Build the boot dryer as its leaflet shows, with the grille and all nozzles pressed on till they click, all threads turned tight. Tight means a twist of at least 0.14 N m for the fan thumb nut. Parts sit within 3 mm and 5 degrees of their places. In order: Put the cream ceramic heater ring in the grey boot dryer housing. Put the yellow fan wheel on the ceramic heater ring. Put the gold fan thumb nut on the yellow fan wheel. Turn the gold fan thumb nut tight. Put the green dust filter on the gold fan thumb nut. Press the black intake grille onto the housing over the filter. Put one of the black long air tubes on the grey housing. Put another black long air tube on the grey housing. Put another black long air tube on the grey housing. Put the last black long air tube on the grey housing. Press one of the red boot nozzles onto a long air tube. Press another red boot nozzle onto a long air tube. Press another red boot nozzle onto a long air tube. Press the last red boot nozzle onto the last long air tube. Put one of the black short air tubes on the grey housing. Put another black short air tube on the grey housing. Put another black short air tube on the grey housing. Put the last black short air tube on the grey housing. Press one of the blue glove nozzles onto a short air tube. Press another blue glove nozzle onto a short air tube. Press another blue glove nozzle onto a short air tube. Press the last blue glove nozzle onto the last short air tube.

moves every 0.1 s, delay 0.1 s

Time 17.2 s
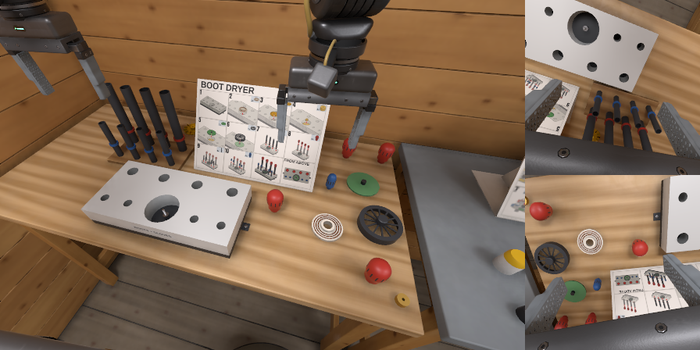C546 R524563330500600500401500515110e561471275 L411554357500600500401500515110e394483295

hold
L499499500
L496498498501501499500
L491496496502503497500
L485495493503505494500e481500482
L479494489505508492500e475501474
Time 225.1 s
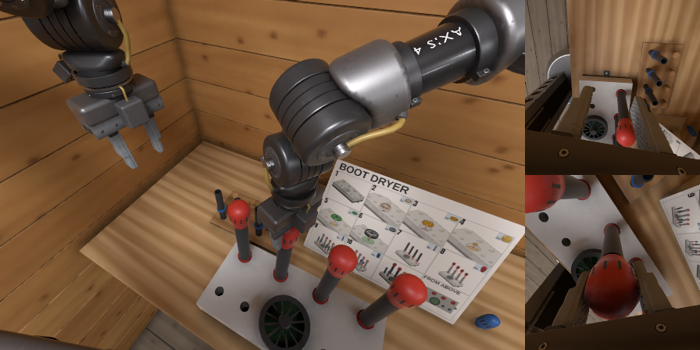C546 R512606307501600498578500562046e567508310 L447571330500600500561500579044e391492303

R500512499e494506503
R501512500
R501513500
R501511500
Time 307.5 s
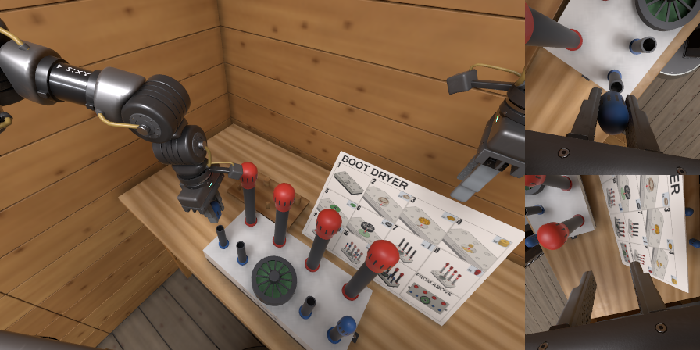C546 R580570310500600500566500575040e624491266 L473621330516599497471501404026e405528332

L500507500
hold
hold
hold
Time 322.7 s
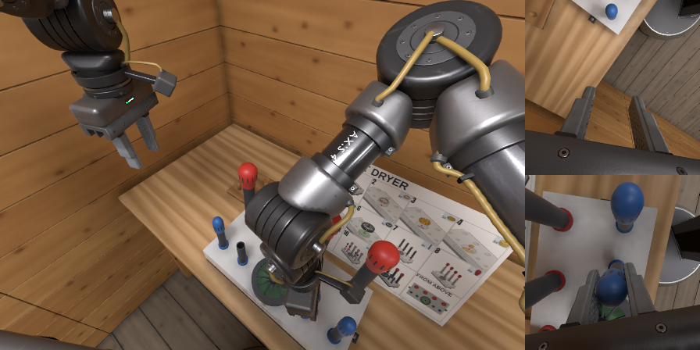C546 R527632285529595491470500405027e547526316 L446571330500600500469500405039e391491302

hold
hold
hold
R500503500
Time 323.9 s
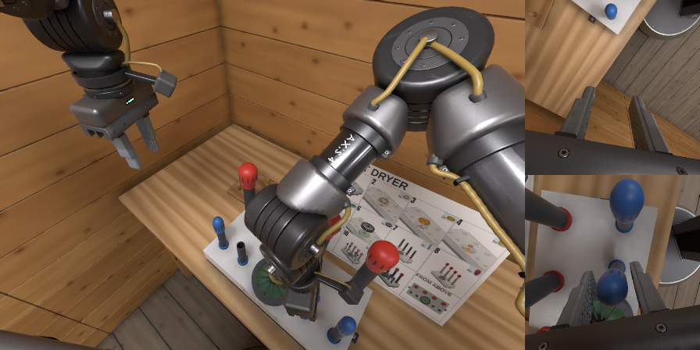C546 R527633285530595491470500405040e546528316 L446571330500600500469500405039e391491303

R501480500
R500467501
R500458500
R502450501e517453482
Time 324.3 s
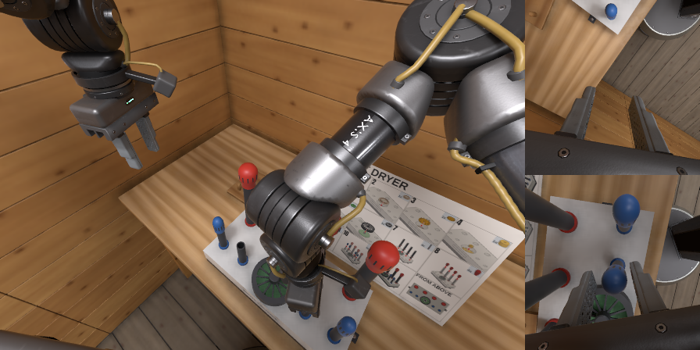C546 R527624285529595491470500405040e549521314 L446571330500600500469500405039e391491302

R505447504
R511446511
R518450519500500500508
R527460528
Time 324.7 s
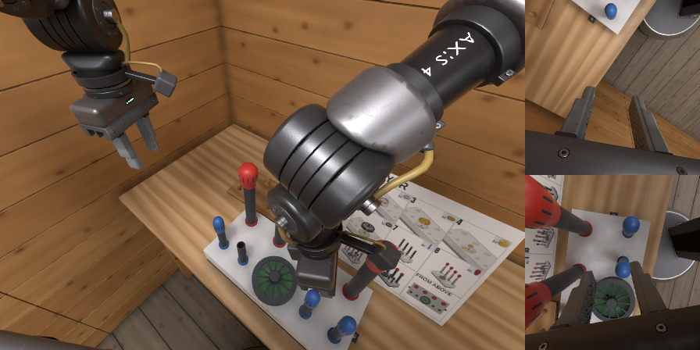C546 R530603288529595491470500405040e558502307 L446571331500600500469500405039e391491303

R533470535
R538482539500499500500
R539491542500498501500e538496491
R540499543501497503500e537501493
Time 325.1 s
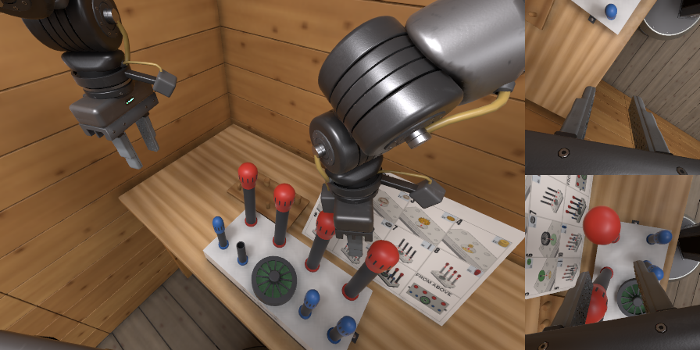C546 R543592302528595491471500404048e576494300 L446571330500600500469500405039e391491303

R540503543502496504500e535502493
R541506542502496505500e535506494
R543507540502496505500
R545507538502495505500
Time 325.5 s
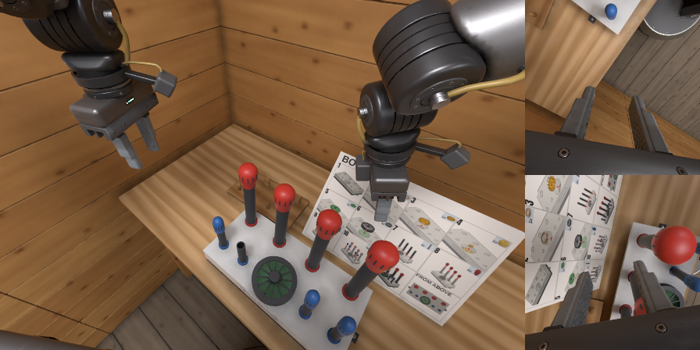C546 R560593319523597494476499403048e590495297 L446571330500600500469500405039e391491303

R546507537502495505500
R546507534502496505500
R549507533501496504500e528512493
R550507530501495504500e525511492
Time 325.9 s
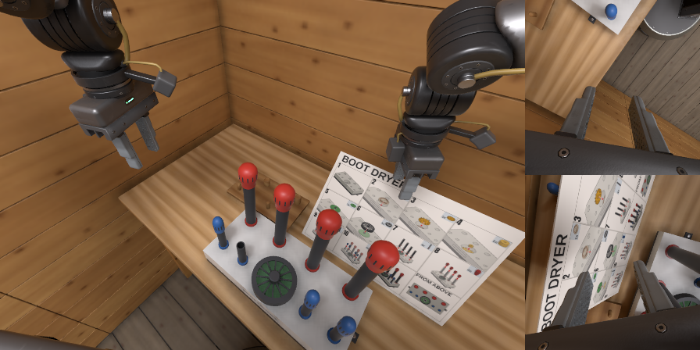C546 R578595333515599496482499402048e605500294 L446571330500600500469500405039e391491303

R550508528502495505500
R551510526502496505500
R551513524501496504500e525524498
R550519523501496504500e523530502
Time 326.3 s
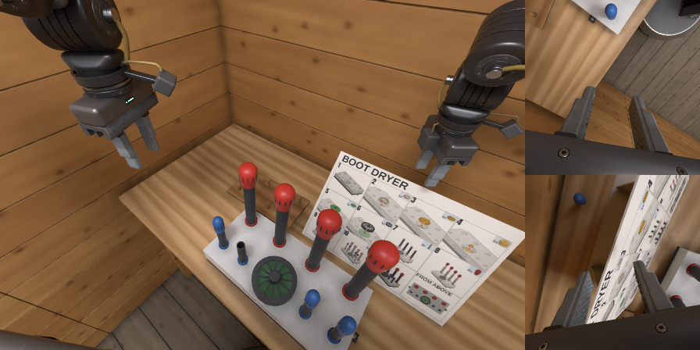C546 R598598344508600498488499401048e615506292 L446571331500600500469500405039e391491303

R547527522501495505500e522536504
R541536519501495505500e517538506
R535544516501496504500e514542508
R528549513501498502500e509543510
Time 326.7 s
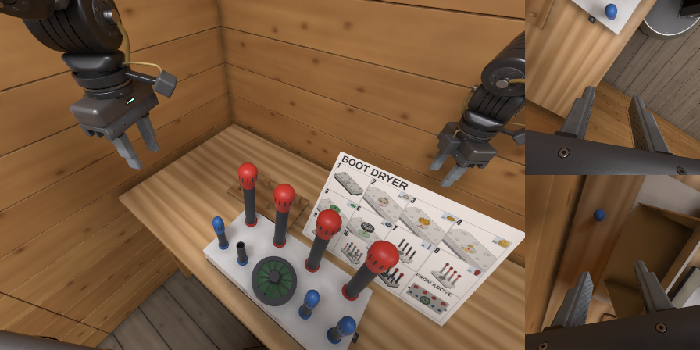C546 R616610351501600499495499400048e623519293 L446571330500600500469500405039e390491303

R523553510e505544511
R517557508e502547511
R513557506e502546508
R508555503e499543507
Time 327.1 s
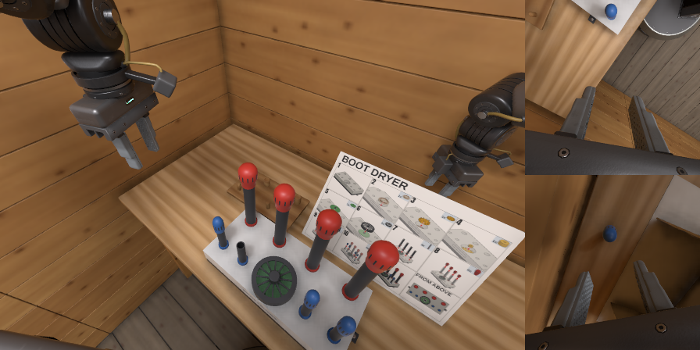C546 R625631355500600499496499400048e626537297 L446571330500600500469500405039e391492303

R505551502
R502542501
R501532501
R500522500
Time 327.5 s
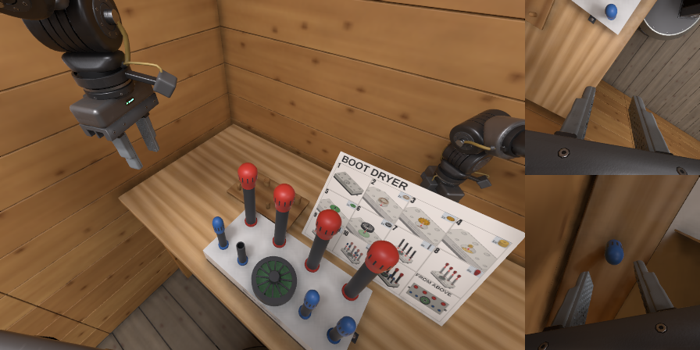C546 R627650356500600499496499400048e624552300 L446571330500600500469500405039e390492303

R500514500
R500507500
hold
hold
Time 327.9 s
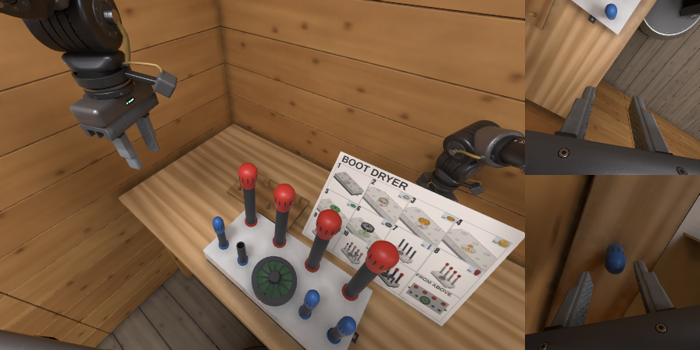C546 R627656356500600500496500400048e623557301 L446571330500600500469500405039e391492303

hold
R501502498
R502507496
R502516496
R501524499
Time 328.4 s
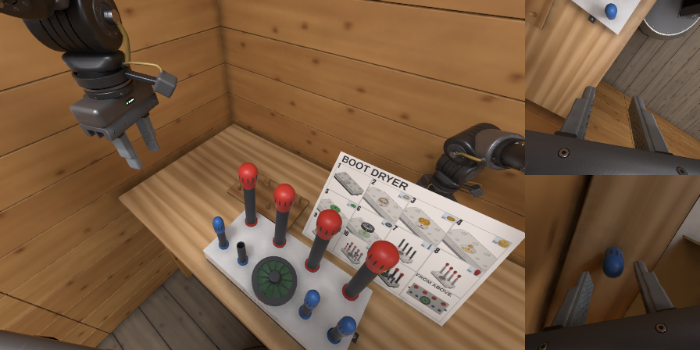C546 R628657355500600500496500400048e624558301 L446571330500600500469500405039e391492303

R500528500
R499528500
R499520500
R500510500
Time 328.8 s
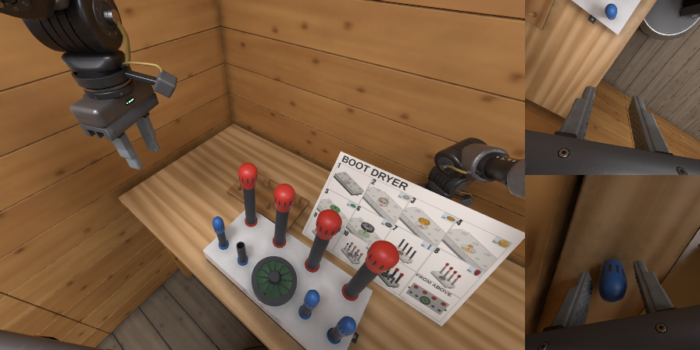C546 R627668355500600500496500400048e621565302 L446571330500600500469500405039e391491303

R501502500
hold
R500500500500500500460
R500500500500500500460
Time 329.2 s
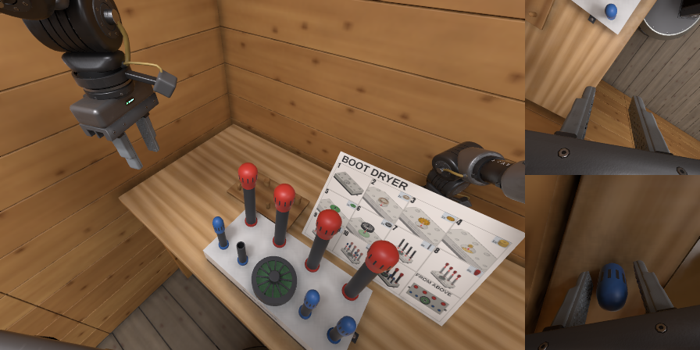C546 R628670355500600500496500400048e620567302 L446571331500600500469500405039e391492303

R499500500500500500460
R500500500500500500460
R500500500500500500471
hold
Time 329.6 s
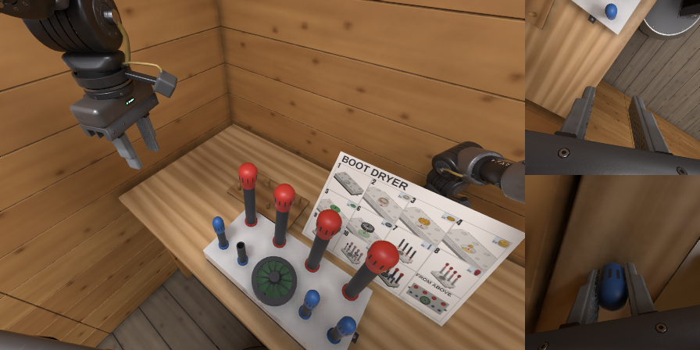C546 R628670355500600500496500400027e620567302 L446571330500600500469500405039e391492303

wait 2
R500492500
R500482500
R499470500
R499462499
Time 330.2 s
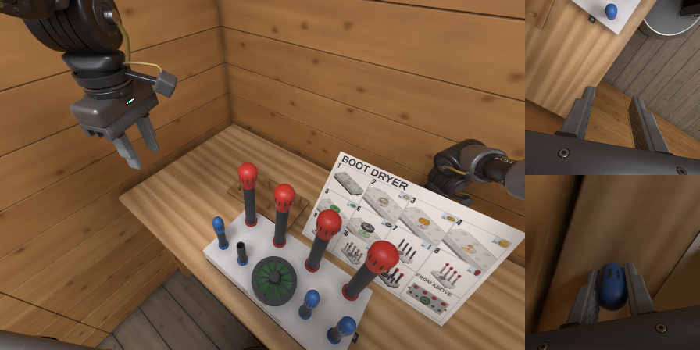C546 R627667355500600500496500400027e621565302 L446572330500600500469500405039e391492303

R497453499
R496447499
R494444499e506461494
R492443498e505460493
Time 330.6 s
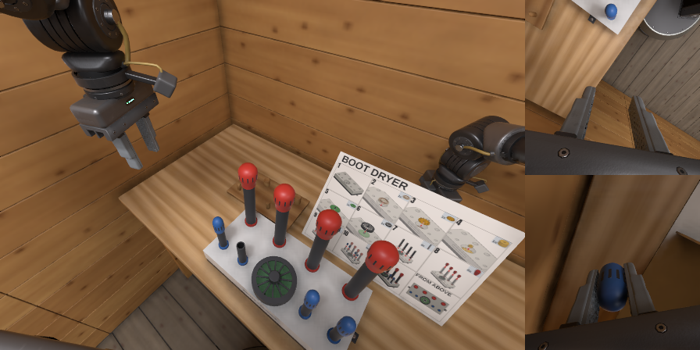C546 R627649355500600500496500400027e626553299 L446571331500600500469500405039e391492303

R489445496
R487445496
R483446495
R478447494e494461494
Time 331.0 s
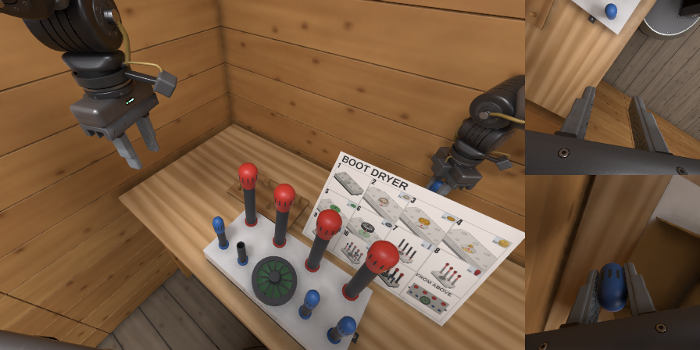C546 R623626354500600500496500400027e628538295 L446571331500600500469500405039e391491303

R472451492e491459494
R467454491e488459494
R461461489e488466495
R455468488e485468497
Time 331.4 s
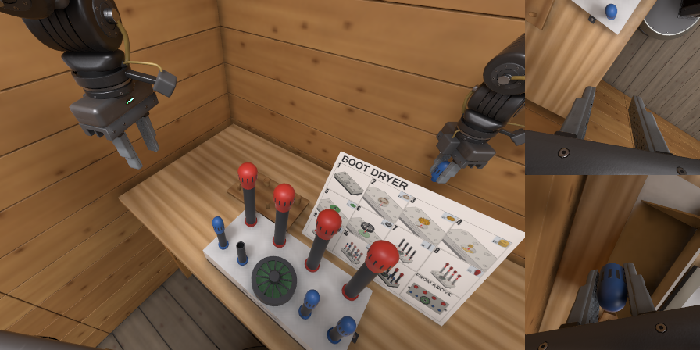C546 R614608351500600500496500400027e625522293 L446571330500600500469500405039e391491303

R450478486e484475500
R447486485e485484503
R445491484e485490506
R445492485e480487507
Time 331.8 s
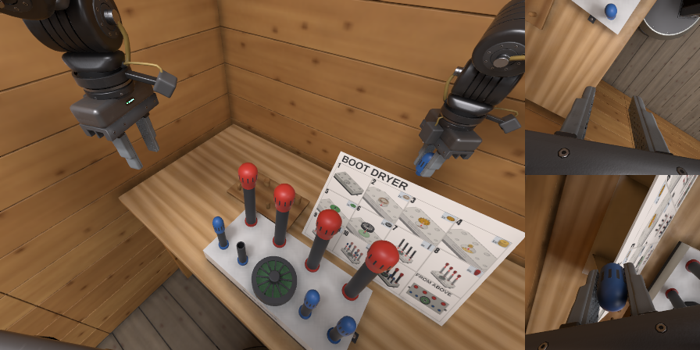C546 R593596346501600500496500400027e620512292 L446571330500600500469500405039e391492303

R445494485e475484508
R445494485e473486509
R444493484e472489511
R445494484e471493512
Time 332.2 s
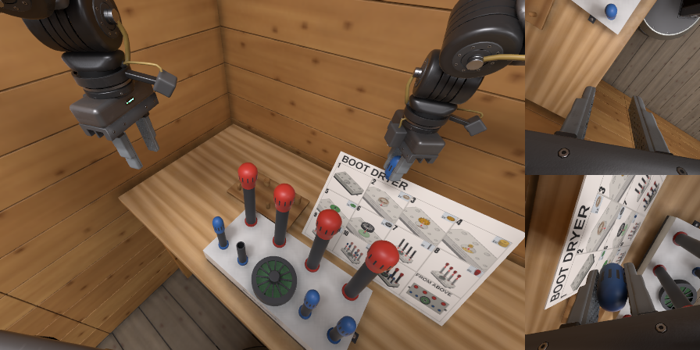C546 R571593340501600500496500400027e610506295 L446571330500600500469500405039e391491303

R445494485e469493512
R445494485e466494512
R445493485e464494511
R446494484e462494510
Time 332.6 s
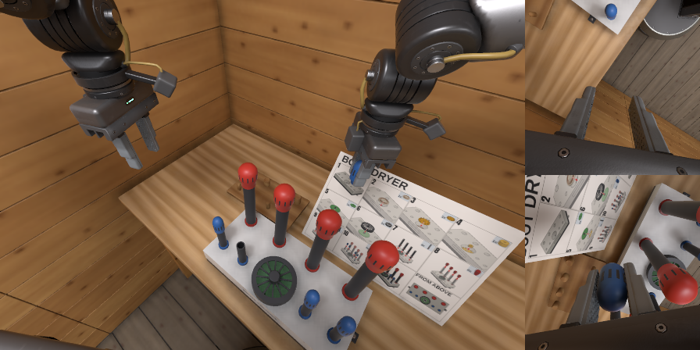C546 R548591334500600500496500400027e597503300 L446571330500600500469500405039e391491303

R445494484e460494508
R445494484
R445495484
R446497485
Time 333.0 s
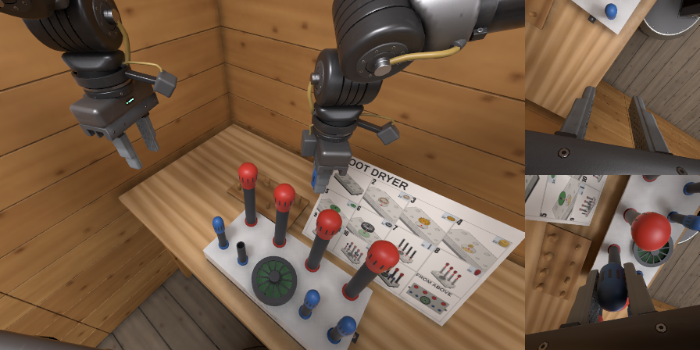C546 R526588327500600500496500400027e581500304 L446571330500600500469500405039e391491303

R447503485
R448511485
R452522486e456513506
R458532488
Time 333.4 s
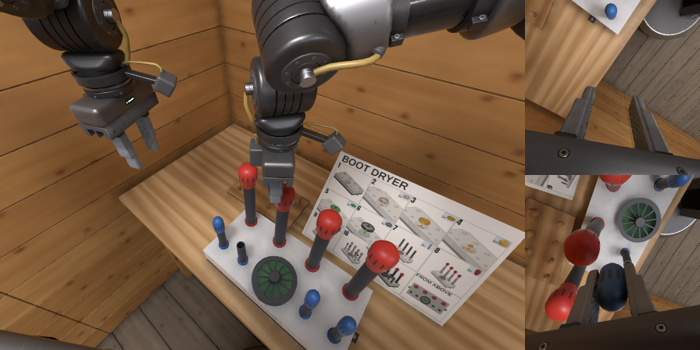C546 R504589321500600500496500400027e562502307 L446571331500600500469500405039e391491303

R467541491
R475548493e473539515
R484549495e481539514
R492546498e486534511
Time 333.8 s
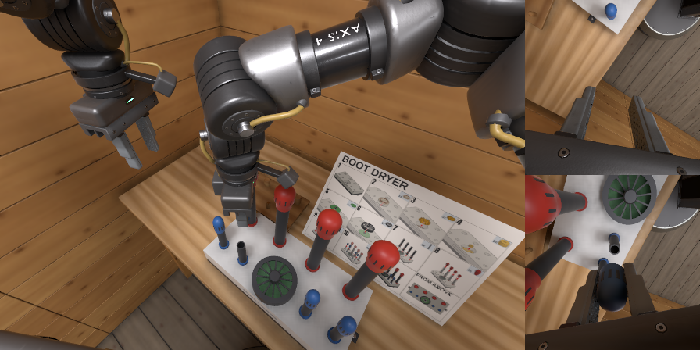C546 R490605317500600499496499400027e547513311 L446571331500600500469500405039e391491303

R497538499
R498531498
R499521499
R500514500
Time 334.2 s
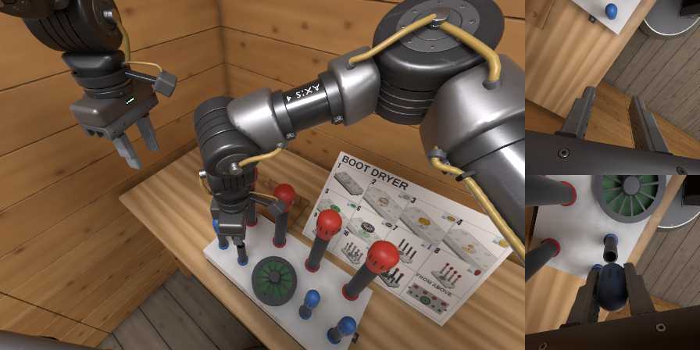C546 R487621317500600500496500400027e542525314 L446571330500600500469500405039e391491303

hold
hold
hold
hold
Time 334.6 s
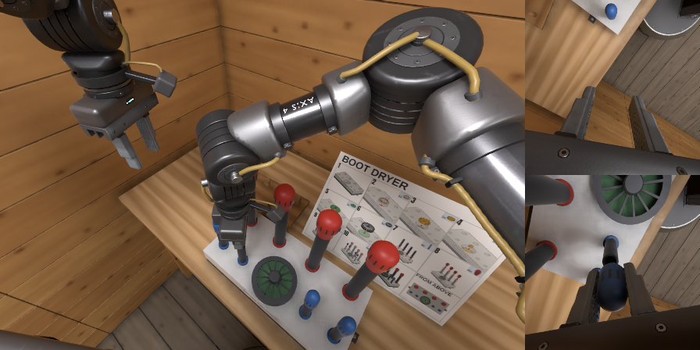C546 R487625317500600500496500400027e542528315 L446571330500600500469500405039e391491303

hold
R500507501
R500514502
R500515502
R500511501
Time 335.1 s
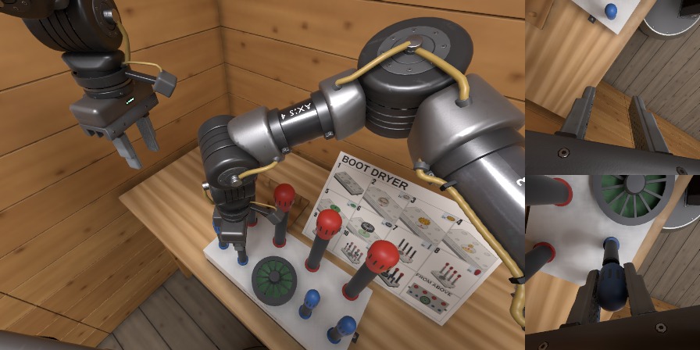C546 R487628317500600500496500400027e541530316 L446571331500600500469500405039e391491303

R500510500
R500510499
R500510500
R500511500
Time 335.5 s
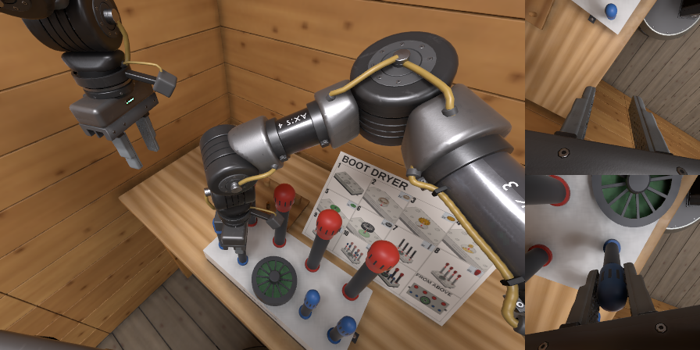C546 R487632317500600500496500400027e541533316 L446571331500600500469500405039e391491303

R500510500
R500510500
R501511500
hold
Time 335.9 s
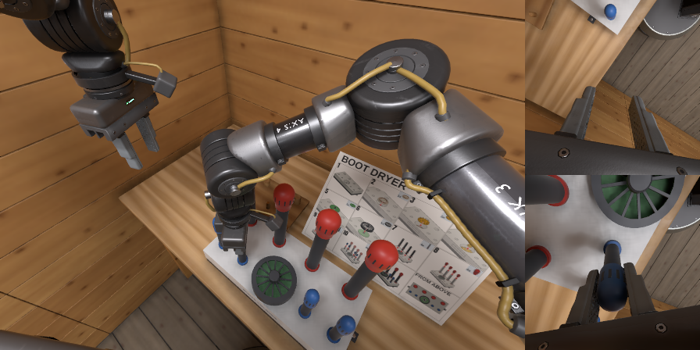C546 R486634318500600500496500400027e540535317 L446571331500600500469500405039e390492304

hold
hold
hold
R501503500
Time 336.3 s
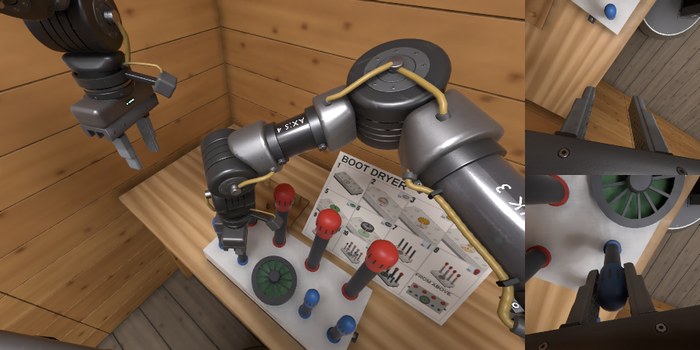C546 R486634318500600500496500400027e540535317 L446571331500600500469500405039e391492303

R501496499
R500494500
R500495500
hold
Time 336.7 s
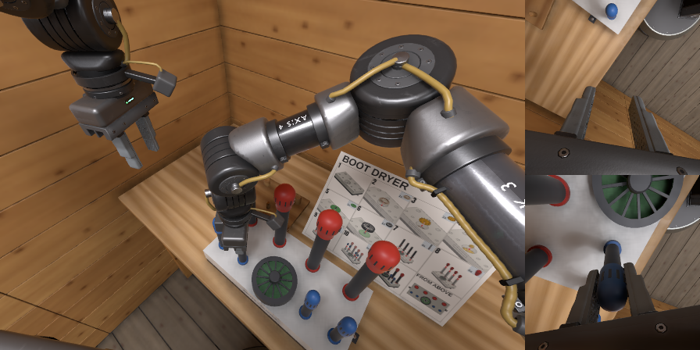C547 R487632317500600500496500400027e541534316 L446571330500600500469500405039e391491302

hold
hold
hold
R500502500
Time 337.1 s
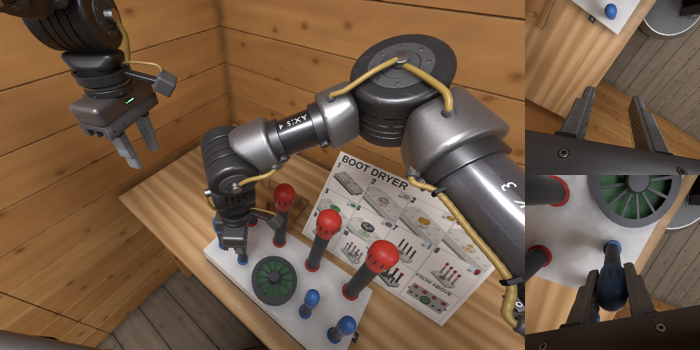C546 R487632317500600500496500400027e541534317 L446571331500600500469500405039e391491303

R500504500e497499499
R500505500e497499499
R500503500500500500513e499501500
hold
